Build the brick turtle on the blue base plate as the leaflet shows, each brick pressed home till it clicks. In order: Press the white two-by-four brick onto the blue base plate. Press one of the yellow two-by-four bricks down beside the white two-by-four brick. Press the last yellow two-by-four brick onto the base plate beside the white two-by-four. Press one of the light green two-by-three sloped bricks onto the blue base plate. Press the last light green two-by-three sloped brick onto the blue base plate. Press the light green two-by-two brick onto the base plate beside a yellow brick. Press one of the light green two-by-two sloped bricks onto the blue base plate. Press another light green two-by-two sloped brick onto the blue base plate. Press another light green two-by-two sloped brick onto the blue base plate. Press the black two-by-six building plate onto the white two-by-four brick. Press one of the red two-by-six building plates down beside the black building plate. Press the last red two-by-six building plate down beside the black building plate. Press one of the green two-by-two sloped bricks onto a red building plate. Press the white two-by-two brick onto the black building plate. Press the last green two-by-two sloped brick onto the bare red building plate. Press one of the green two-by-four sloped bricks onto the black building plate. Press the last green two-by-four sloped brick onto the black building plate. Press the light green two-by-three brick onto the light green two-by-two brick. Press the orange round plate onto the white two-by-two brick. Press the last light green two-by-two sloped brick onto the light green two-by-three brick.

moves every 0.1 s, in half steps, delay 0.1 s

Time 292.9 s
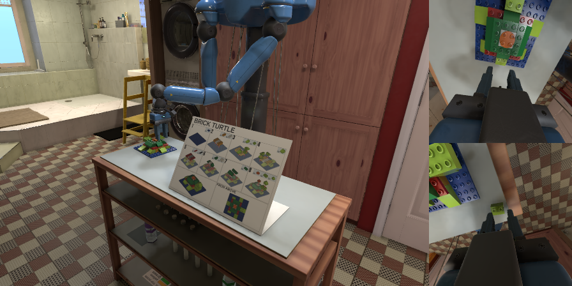C521 R420627620500600500437500578031e491579654 L435616561499600500571500570035e513559573

L513500486
hold
L500500500500500500500
hold
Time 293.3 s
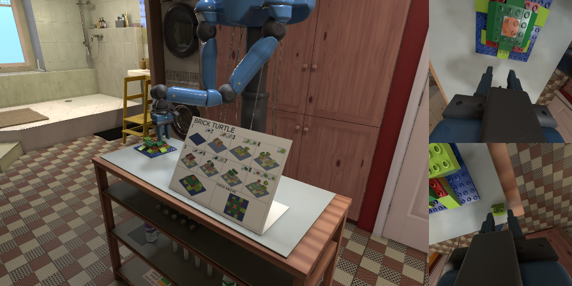C521 R420628620501600500438501578031e491579654 L437616559500600500571500570035e516562572

hold
hold
R502502496
R503504495
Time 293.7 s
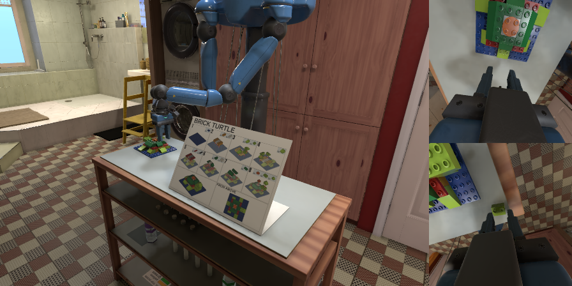C521 R420628620501600500437501578031e491579654 L437616559500600500571500570035e516562572

R503508495
R502512496
R504514497
R503514499499500502500
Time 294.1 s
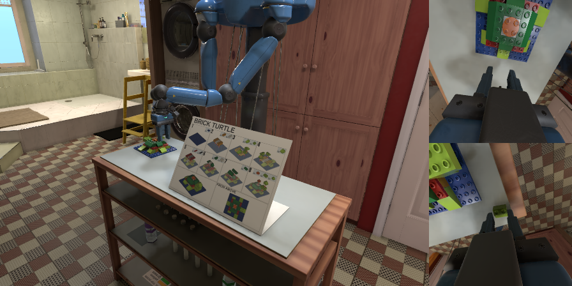C521 R421630619501600500437501578031e491579654 L437616559500600500571500570035e516562572

R500512500
hold
R500502500
R500500500500500500483
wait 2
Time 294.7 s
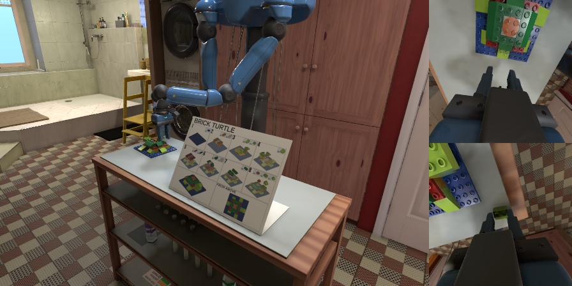C521 R421632619500600500437501578031e492579655 L437616559500600500571500570035e516562572

hold
hold
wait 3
R500494500
R500484500
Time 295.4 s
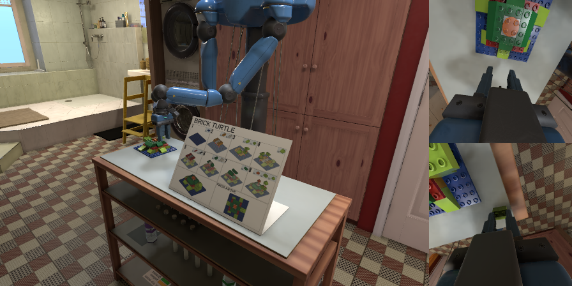C521 R421632619500600500437501578024e492579655 L437616559500600500571500570035e516562572

R500470500
R500458500500498500500
R498448495500492500500
R496442489500484500500
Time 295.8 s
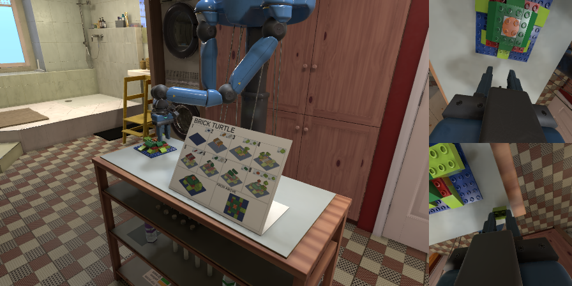C521 R421626619500600499437501578024e491579654 L437617559500600500571500570035e516562572

R490444480501468503500
R486452469500450504500
R483466457497432505500
R479480446497416505500
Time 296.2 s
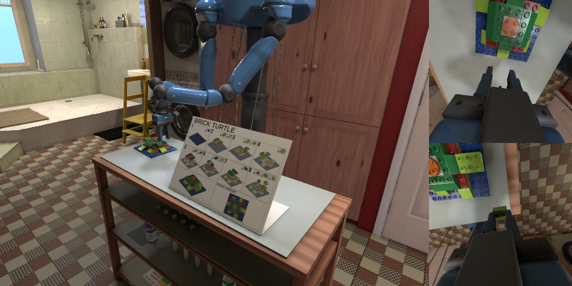C521 R419614614498600499420499560024e486579652 L437616559500600500571500570035e516562572

R475492440501404503500
R474498437504398500500
R476504438505400498500
R478508443504408495500
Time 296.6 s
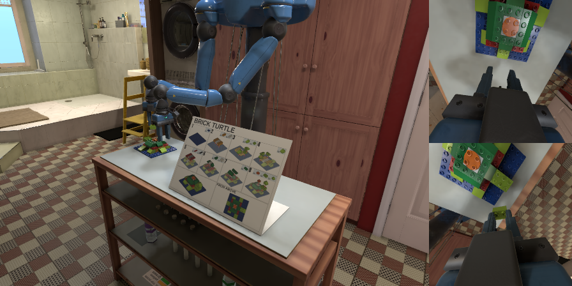C521 R414612603497600498400497504024e477578645 L437616559499600500571500570035e516562572

R482512454502424496500
R486516465501440498500
R491518476500458500500
R495518487499476502500
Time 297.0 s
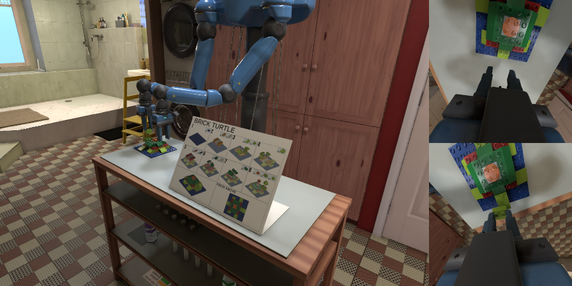C521 R409615591501600501421501439024e470576638 L437617559500600500571500570035e516562572

R498514495499490502500
R501510498
R500506500
hold
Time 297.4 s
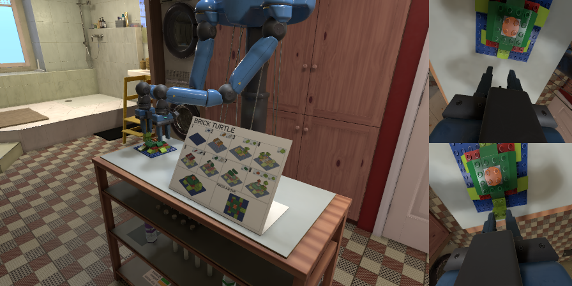C521 R409618589500600500428500430024e470576638 L437617559500600500571500570035e516562572

hold
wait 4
R500506500
R499510502
R499510502
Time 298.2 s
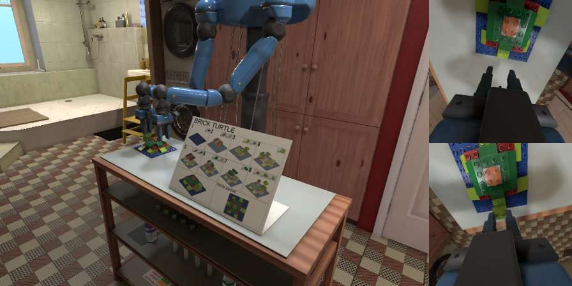C521 R409618589500600500428500431024e470576638 L437617559500600500571500570035e516562572

R500508500
R502514501
R501522503
R503532504
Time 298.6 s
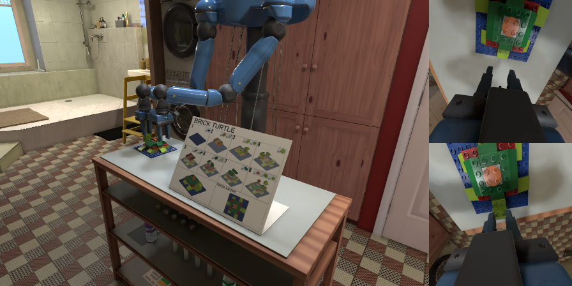C521 R408620589500600500428500431024e470576638 L437616559499600500571500570035e516562572

R503536504
R504538506
hold
R505538504
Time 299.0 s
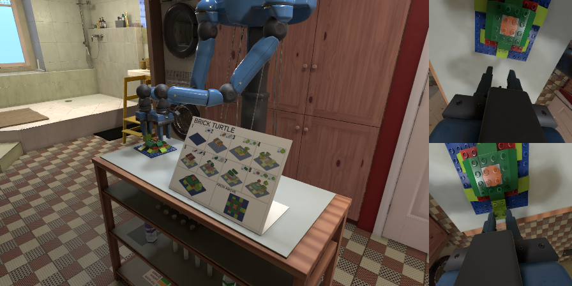C521 R408621589499600499428499431025e470576638 L438616559499600500571501570035e516561572

hold
R505536504
R503526504
R501514503
R502506501
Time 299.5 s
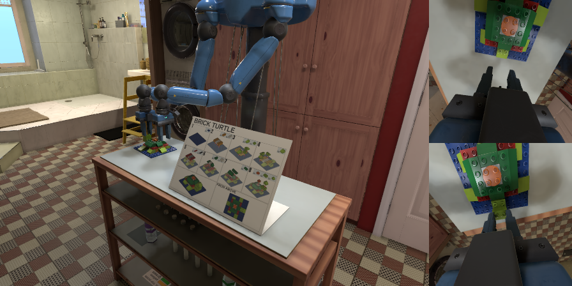C521 R408621589499600499428499431025e470576638 L437616559499600500571500570035e516562572

R502502501503500499510
R502500501
hold
hold
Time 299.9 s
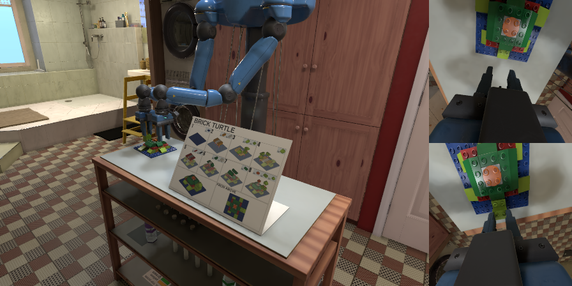C521 R408621589500600500428500431025e470576638 L437617559500600500571500570035e516562572

hold
hold
hold
R499492502
R497482505
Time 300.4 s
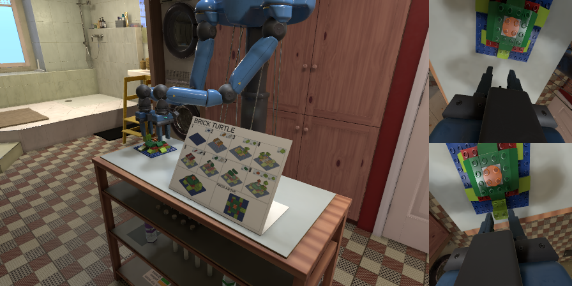C521 R408621589500600501428500431035e470576638 L437616559500600500571500570035e516562572

R490470517
R479462534500500500540
R466462559499500502540
R453464580498500504540
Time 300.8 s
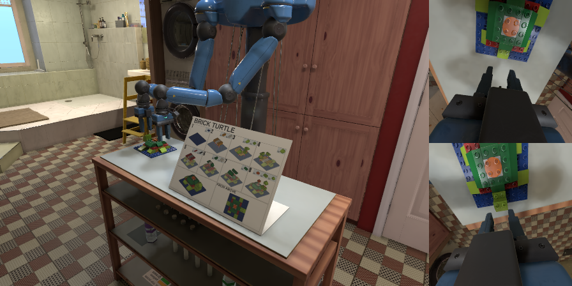C521 R406615593500600501428500431035e469576639 L437616559500600500571500570035e516562572

R445466593497500505540
R441468596498500508540
R446472587498500508532
R454478573498500508500
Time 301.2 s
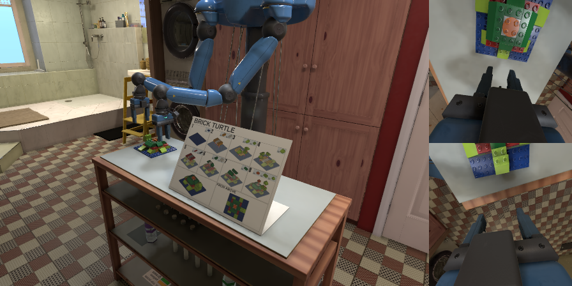C521 R394607613496600498428496431077e466576643 L437616559500600500571500570035e516562572

R468484553501500507500
R480490533
R491494514
R498498504
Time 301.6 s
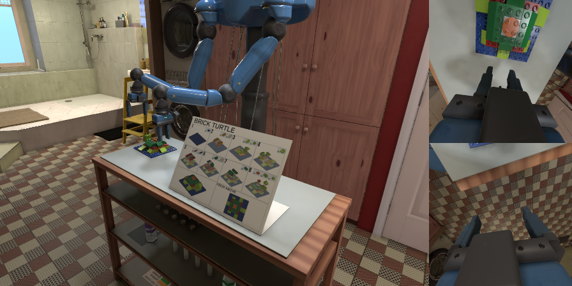C521 R387604625491600498428492431094e463575646 L437616559500600500571500570035e516562572

R500500500
hold
L502500501500500500540
L511496496500500500540
L523492489500500500540
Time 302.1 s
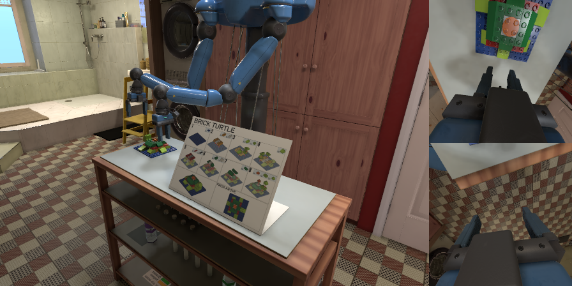C521 R387604625491600498428493431094e463575646 L437616559500600500571500570035e516562572

L547486476500500500540
L569480466500500500540
L586474459500500500540
L592472455500500500533
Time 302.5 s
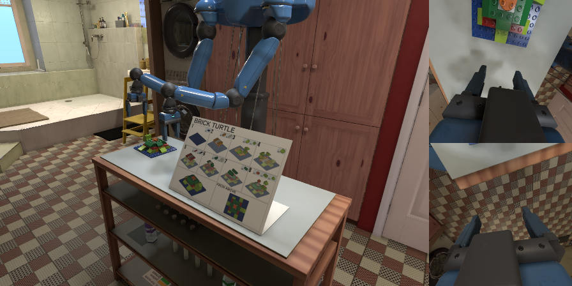C521 R386604625491600498428493431094e463575646 L449613553499600500571501570068e524567571

L587474457499500502500
L575478463498500504500
L552484474497500505500
L532490484
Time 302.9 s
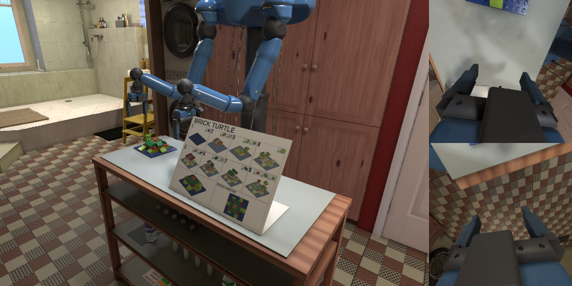C521 R387604625491600498428492431094e463575646 L467607544496600499571503570094e539573570

L515496492497500501500
hold
L499500502500500500500
hold
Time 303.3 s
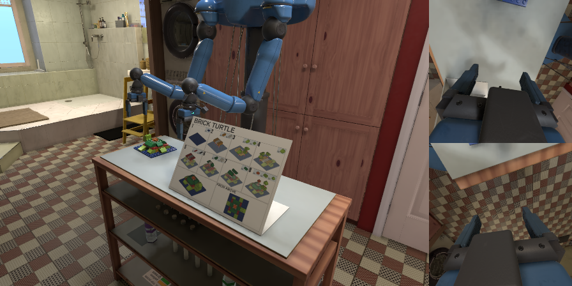C521 R387604625491600498428492431094e463575646 L469607542495600498571505570094e543575571

L500500500
hold
hold
hold
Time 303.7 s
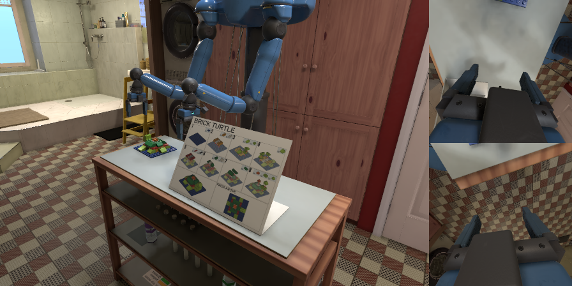C521 R387604625491600498428492431094e463575646 L469607542495600498571505570094e543575571

hold
hold
hold
hold
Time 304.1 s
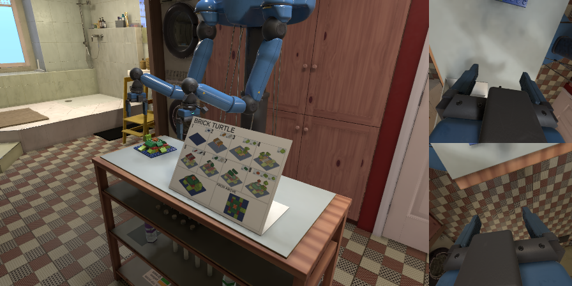C521 R387604625491600498428493431094e463575646 L469607542495600498571505570094e543575571

done
